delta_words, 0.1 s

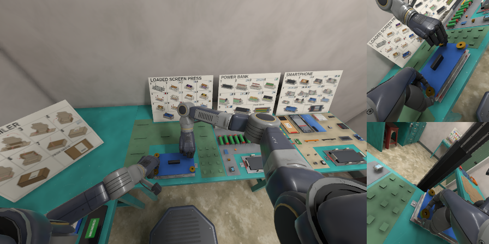R 35 593 297, 0 100 -1, 5 -1 -100, 11, tips 14 28 124, 16 64 125, 6 44 72, -10 41 64, -21 40 58. L -133 592 201, 0 100 0, -34 0 -94, 11, tips 15 -28 124, 15 -65 125, 7 -44 72, -10 -40 64, -21 -39 58. Base. Camera 666, 0 76 65, 100 0 0

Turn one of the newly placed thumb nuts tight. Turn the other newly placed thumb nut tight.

R down 1 cw 10 close 11t503520494i503481493m500500497r500500497l501500498 L down 1 near 1 cw 10 close 11t502479493i503521493m500500497r500500497l501500498 B500500500
